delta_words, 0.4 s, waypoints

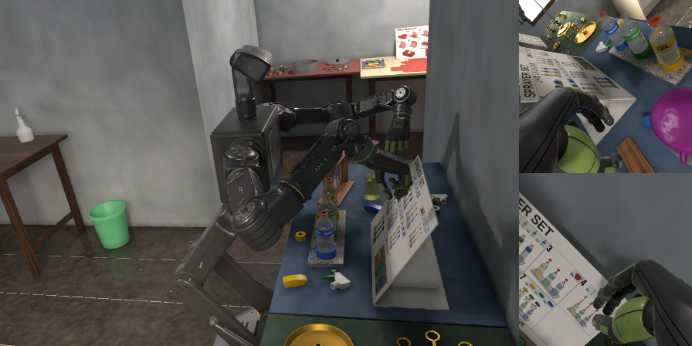R 279 530 965, 11 99 1, 99 -11 2, 4, tips 15 37 125, 24 56 125, 6 56 125, -10 40 66, -21 40 60. L 415 641 1448, 0 100 -1, 49 1 87, 36, tips 15 -22 124, 24 -73 125, 6 -72 125, -10 -40 66, -21 -39 60. Base. Camera 1642, -5 41 91, 99 11 0

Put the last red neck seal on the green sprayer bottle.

R right 0 open 1t500500500i500500500m500500501r500500500l500500500 L right 43 down 99 away 12 ccw 5 open 1t500500500i500499500m500499500r500500500l500500500 B500500500
